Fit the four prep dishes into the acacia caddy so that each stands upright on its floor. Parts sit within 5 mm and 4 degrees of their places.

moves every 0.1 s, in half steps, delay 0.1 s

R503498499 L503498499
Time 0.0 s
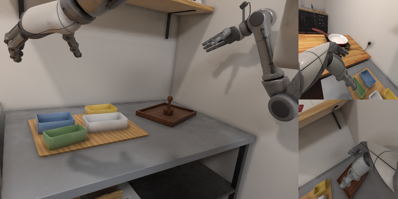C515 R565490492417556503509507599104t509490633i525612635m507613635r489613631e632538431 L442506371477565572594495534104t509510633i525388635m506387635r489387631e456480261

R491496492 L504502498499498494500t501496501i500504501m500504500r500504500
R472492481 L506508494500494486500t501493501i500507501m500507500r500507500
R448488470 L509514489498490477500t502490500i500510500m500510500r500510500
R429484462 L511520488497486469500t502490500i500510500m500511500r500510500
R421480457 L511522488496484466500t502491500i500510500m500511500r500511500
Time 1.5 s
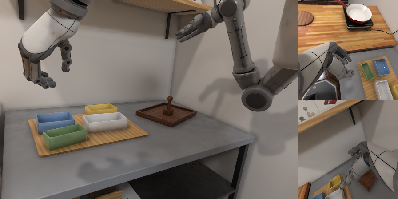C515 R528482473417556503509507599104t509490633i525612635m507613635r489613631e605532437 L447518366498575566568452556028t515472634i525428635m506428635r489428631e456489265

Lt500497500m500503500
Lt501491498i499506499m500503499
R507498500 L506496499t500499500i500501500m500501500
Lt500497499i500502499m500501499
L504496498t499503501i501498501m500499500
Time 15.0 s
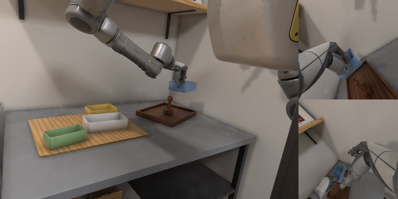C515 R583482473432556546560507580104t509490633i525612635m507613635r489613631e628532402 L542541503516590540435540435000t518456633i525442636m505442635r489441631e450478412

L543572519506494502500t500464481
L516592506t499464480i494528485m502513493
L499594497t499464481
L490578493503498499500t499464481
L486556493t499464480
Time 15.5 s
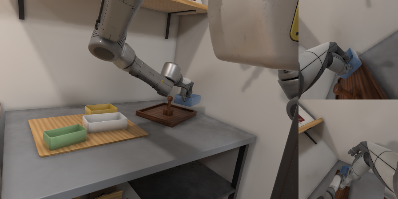C515 R583482473432556546560507580104t509490633i525612635m507613635r489613631e628532401 L551562507514590542437540434000t518456633i525442636m507442635r489441631e467498412

L487532494t499464480r500506498
L492512494t499464480
L495502497t499465481
Lt498464481r501507497
Lt498465481
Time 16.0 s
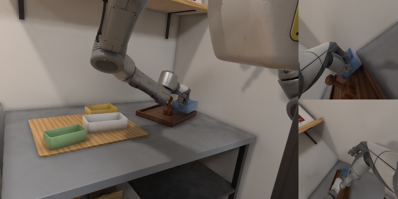C515 R583482472432556546560507580104t509490633i525612635m507613635r489613631e628532401 L548568507513590542437541433000t518456633i525442636m507442635r488441631e469506408

L501494496502500501500t498465481m499513492
Lt498465481
Lt498465481
L492498497t498465481
L482500495503498502500t498464481
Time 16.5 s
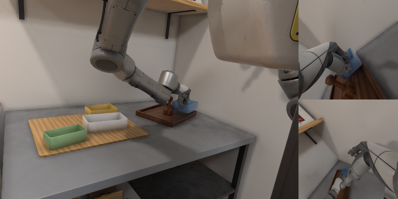C515 R583482472432556546560507580104t509490633i525612635m507613635r489613631e628532401 L548568506513590542437540434000t518456633i525442636m508442635r489441631e469506408

L477500494t498464481
L483500496502498501500t498464481
L491504499500500500500t498465481
L497508498t498465481
L499508497500500500500t498465481m497514492
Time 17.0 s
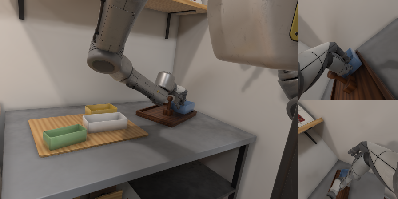C515 R583482472432556546560507580104t509490633i525612635m507613635r489613631e628532401 L544570506511590543437539433000t518456633i525442636m508442635r489441631e467507407

L502510497t498465481
L502510497t498465481m498513492
L502510497502500501500t498465481
L504506498t498464481m501512493
Lt498465481
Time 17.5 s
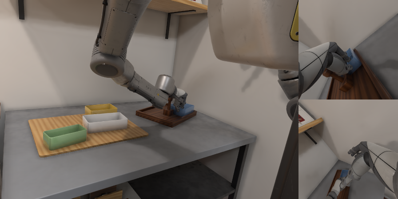C515 R583482472432556546560507580104t509490633i525612635m507613635r489613631e628532401 L545574506510590542437539433000t517457633i525443636m505443635r489442631e470509406

Lt497465482
Lt497465481
Lt497465481
Lt497465481
Lt497465481
L498498496t497465481
Lt497465481
Lt497465481
Lt497465481i494528484
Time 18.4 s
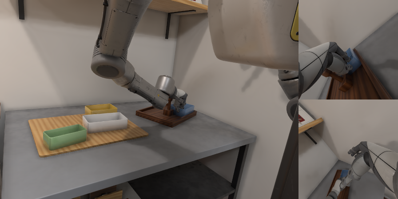C515 R583482472432556546560507580104t509490633i525612635m507613635r489613631e628532401 L545575506510590542437539433000t518456633i525442636m506442635r489442631e470510405

Lt497465481
L499500497500500500500t498473487i495522489m500510494r500505498
L499498497497500501500t499490496i498508497m500503498r500502499
Lt500501500i499500500m499500500r500499500
Li499499500m499499500
Li500499500r500499500
Lt500501500m500499500r500499500
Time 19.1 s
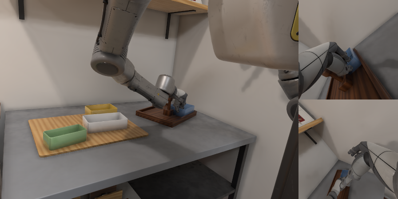C515 R583482472432556546560507580104t509490633i525612635m507613635r489613631e628532401 L544575506510591541437537432002t517458633i525440636m506441635r489440631e470508406

Lt500502500i500498500m500497500r500497500
Lt499507500i500493499m500494499r500494500
Lt499507501i499492499m501494500
Lt499504501i500496499m501497500
L499492497t500502501i500498500m501498501r500498500
L501470498t500502500i500499500m500497500r499497500e488468521
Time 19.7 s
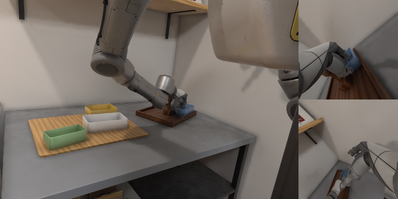C515 R583482472432556546560507580104t509490633i525612635m507613635r489613631e628532401 L544575506510591541437538432016t516465634i524433635m506434635r489434631e470509406

L501442498e474442531
L499418497i500499500e465422534
L494406494498504499500
L472414481498506496500
L445434463496508495500
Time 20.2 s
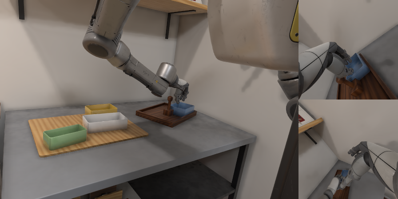C515 R583482473431556546560507580104t509490633i525612635m507613635r489613631e628532402 L544559506511591541436538433019t516467634i525432635m506431635r488431631e462493413

L422464448497508493500
L409486439499508494500
L402498434498508496500
L404500435496508495500
L405502437497508493500
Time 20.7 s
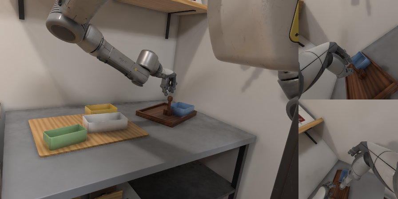C515 R583482472431556546560507580104t509490633i525612635m507613635r489613631e628532402 L524550493517591539434540436020t516467634i525432635m506431635r488431631e439486400

L404502435499508494500
L404504435498508496500
L404506435496508495500
L405510437497508493500
L404516435499506494500
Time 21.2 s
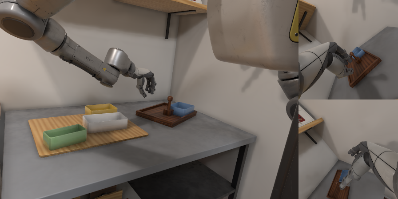C515 R583482472431556546560507580104t509490633i525612635m507613635r489613631e628532402 L502550478523590536432541440020t516467634i525432635m506431635r488431631e422487378

L404522435498506496500
L407526438498508496500e480512429
L409528439498508496500
L407530438496506495500
L407528438496506495500
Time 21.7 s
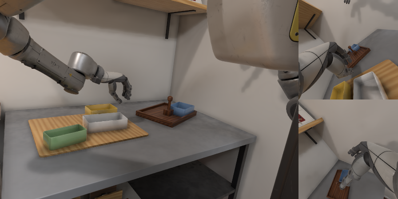C515 R583482472432556546560507580104t509490633i525612635m507613635r489613631e628532402 L474556460530590532430544444020t516467634i525432635m506431635r488431631e414489356

L410528437499508494500
L411528438498508496500
L415526440498506496500
L433520453498504496500
L453512466498504499500
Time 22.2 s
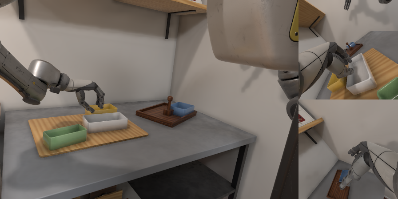C515 R583482472432556546560507580104t509490633i525612635m507613635r489613631e629532402 L449563443537588529428547448020t516467634i525432635m506431635r488431631e412488344

L475506483
L493502493
hold
hold
L501498498500500500500
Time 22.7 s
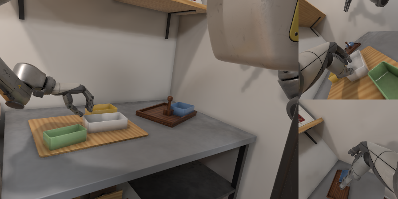C515 R583482472432556546560507580104t509490633i525612635m507613635r489613631e629532401 L443565439538588527428547449020t516467634i525432635m506431635r488431631e411488342

hold
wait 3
L504496498
L506496499
L504498498
hold
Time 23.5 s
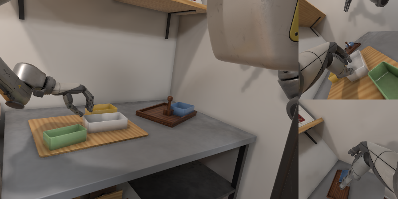C515 R583482472432556546560507580104t509490633i525612635m507613635r489613631e629532402 L443565439538588527428547449020t516467634i525432635m506431635r488431631e411488342

hold
hold
L503512499
L503526499
L502536497
L502536497t500499500i500501500m500501500r500502500
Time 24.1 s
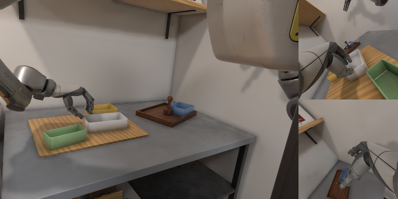C515 R583482472432556546560507580104t509490633i525612635m507613635r489613631e629532402 L443569439538588527428547449020t516467634i525432635m506431635r488431631e412490343

L503532499t501496500i500505500m500505500r500505500
L503526499r500505500
L504514498t501496500i500505500m500505500r500505500
Lt500497500i500505500m500505500r500505500
Lt500497500i500505500m500505500r500505500
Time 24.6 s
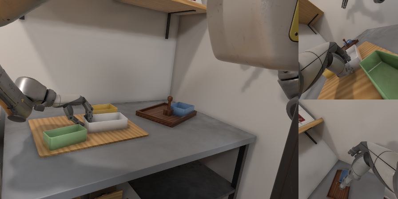C515 R583482472432556546560507580104t509490633i525612635m507613635r489613631e629532402 L443577439538588527428547449011t516463634i525436635m506436635r488436631e415496345

Lt500497500i500505500m500505500r500501500
Lt500501500i500505500m500505500
Lt500499500i500501500m500501500r500502499
Lt502483494i498508496m500504497r501505498
L499498497t504466485i496517491m499508495r501506498
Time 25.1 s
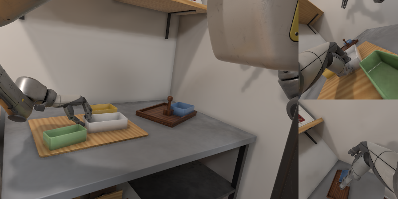C515 R583482472432556546560507580104t509490633i525612635m507613635r489613631e629532401 L443577439538588527428547449004t516462634i525442636m507442636r488438632e415496345

Lt506458476i496522488m499512493r500508497
Lt505460477i497522488m499512493
Lt505461478i499524487m500513493
Lt504462478
L503494499t504462478i495524487
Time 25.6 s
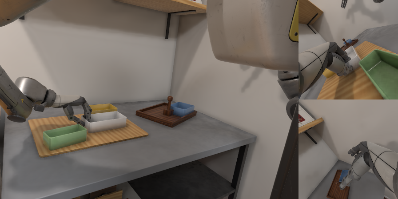C515 R583482472432556546560507580104t509490633i525612635m507613635r489613631e628532402 L443577439538589527428546449000t517457633i525443635m506442634r488441631e415496345

L503492499t504462478
Lt504462478
Lt504462478
Lt504462478
Lt504462478
L502484497t504462478
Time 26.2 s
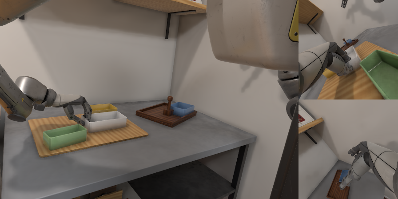C515 R583482472432556546560507580104t509490633i525612635m507613635r489613631e629532402 L443577439538589527428546449000t517457633i525443635m509443634r488441631e415496345

L502464497t504462478
L502442497t504462478
L501428498t504462479m497513493
L502428497t504462479
L502444497t504462479
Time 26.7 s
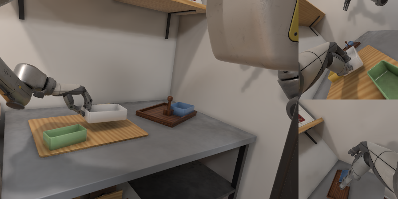C515 R583482472432556546560507580104t509490633i525612635m507613635r489613631e629532401 L442565439537589527428546448000t517457633i525443635m508442635r488441631e411488343

L503462499t504462479
L503480499t504462479
L501490498t504462479
L502494497t504462479
Lt504462479
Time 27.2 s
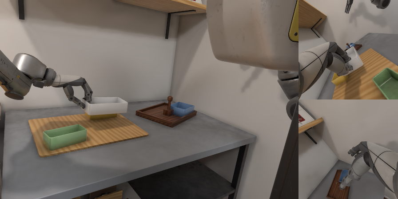C515 R583482473432556546560507580104t509490633i525612635m507613635r489613631e629532401 L442558439537589527428546448000t517457633i525443635m508443635r488441631e409483341

L502496497502500497500t504462479
Lt504462479
Lt504462479
L513496509t504462479
L532496528501496498500t504462479
